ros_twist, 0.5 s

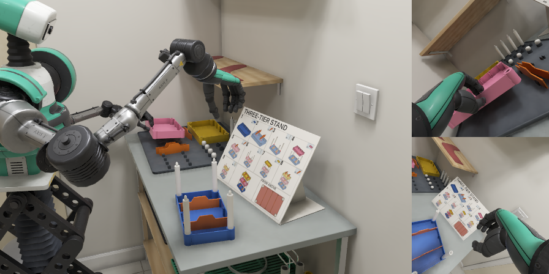R 553 -176 398, 12 10 -99, 75 64 16, 29, tips 15 25 124, 21 69 125, 4 69 125, -12 70 122, -28 72 109. L 341 667 87, 51 8 -85, -85 -12 -52, 0, tips 15 -41 123, 23 -57 125, 6 -56 125, -10 -43 56, -22 -41 51. Base. Camera 380 -1168 694, 12 93 -34, 99 -14 -4

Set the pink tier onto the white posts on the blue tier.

right_twist: {linear: {x: 0.000, y: 0.000, z: 0.000}, angular: {x: 0.00, y: 0.00, z: 0.00}}
right_gripper: {position: 0.030}
right_thumb: {thumb_x: 0.000, thumb_y: 0.000, thumb_z: 0.000}
right_index: {index_x: 0.000, index_y: 0.000, index_z: 0.000}
right_middle: {middle_x: 0.000, middle_y: 0.000, middle_z: 0.000}
right_ring: {ring_x: 0.000, ring_y: 0.000, ring_z: 0.000}
right_little: {little_x: 0.000, little_y: 0.000, little_z: 0.000}
left_twist: {linear: {x: 0.058, y: -0.143, z: 0.074}, angular: {x: 0.02, y: 0.01, z: 0.08}}
left_gripper: {position: 0.000}
left_thumb: {thumb_x: 0.000, thumb_y: 0.000, thumb_z: 0.000}
left_index: {index_x: 0.000, index_y: 0.000, index_z: 0.000}
left_middle: {middle_x: 0.000, middle_y: 0.000, middle_z: 0.000}
left_ring: {ring_x: 0.000, ring_y: 0.000, ring_z: 0.000}
left_little: {little_x: 0.000, little_y: 0.000, little_z: 0.000}
cmd_vel: {linear: {x: 0.000, y: 0.000}, angular: {z: 0.000}}
